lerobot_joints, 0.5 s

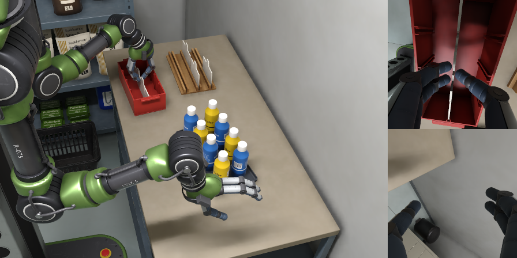R joints 9 -6 124 0 -106 -1, 524 -288 238, 78 -11 -62, 61 -9 78, 100, tips 0 -59 146, 12 58 147, -12 58 147. L joints 40 -9 107 19 -68 145, 376 438 83, -8 0 -100, 99 14 -8, 6, tips 0 13 145, 12 -10 147, -12 -10 147. Torso joints 800. Base. Camera 249 -890 1153, 17 68 -71, 98 -22 3
{"right_j1.pos": 8.8, "right_j2.pos": -6.4, "right_j3.pos": 124.4, "right_j4.pos": 0.1, "right_j5.pos": -106.2, "right_j6.pos": -0.6, "right_grip.pos": 79, "right_thumb_x.pos": 0.0, "right_thumb_y.pos": -58.5, "right_thumb_z.pos": 145.8, "right_index_x.pos": 11.5, "right_index_y.pos": 58.2, "right_index_z.pos": 146.6, "right_middle_x.pos": -11.5, "right_middle_y.pos": 58.2, "right_middle_z.pos": 146.9, "left_j1.pos": 40.4, "left_j2.pos": -9.5, "left_j3.pos": 106.9, "left_j4.pos": 19.2, "left_j5.pos": -67.6, "left_j6.pos": 144.6, "left_grip.pos": 4, "left_thumb_x.pos": 0.0, "left_thumb_y.pos": 13.1, "left_thumb_z.pos": 145.4, "left_index_x.pos": 11.5, "left_index_y.pos": -9.6, "left_index_z.pos": 146.8, "left_middle_x.pos": -11.5, "left_middle_y.pos": -9.6, "left_middle_z.pos": 146.8, "t1.pos": 799.7, "forward.pos": 0.0, "left.pos": 0.0, "turn_left.pos": 0.0}

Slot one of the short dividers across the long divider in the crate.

{"right_j1.pos": 8.8, "right_j2.pos": -6.3, "right_j3.pos": 124.3, "right_j4.pos": 0.1, "right_j5.pos": -106.2, "right_j6.pos": -0.5, "right_grip.pos": 79, "right_thumb_x.pos": 0.0, "right_thumb_y.pos": -58.8, "right_thumb_z.pos": 145.8, "right_index_x.pos": 11.5, "right_index_y.pos": 57.8, "right_index_z.pos": 147.5, "right_middle_x.pos": -11.5, "right_middle_y.pos": 58.3, "right_middle_z.pos": 146.9, "left_j1.pos": 36.9, "left_j2.pos": 0.2, "left_j3.pos": 109.1, "left_j4.pos": 18.1, "left_j5.pos": -76.5, "left_j6.pos": 150.4, "left_grip.pos": 22, "left_thumb_x.pos": 0.0, "left_thumb_y.pos": 22.5, "left_thumb_z.pos": 145.4, "left_index_x.pos": 11.5, "left_index_y.pos": -21.9, "left_index_z.pos": 146.8, "left_middle_x.pos": -11.5, "left_middle_y.pos": -21.9, "left_middle_z.pos": 146.7, "t1.pos": 799.7, "forward.pos": 0.2, "left.pos": -0.1, "turn_left.pos": 0.0}
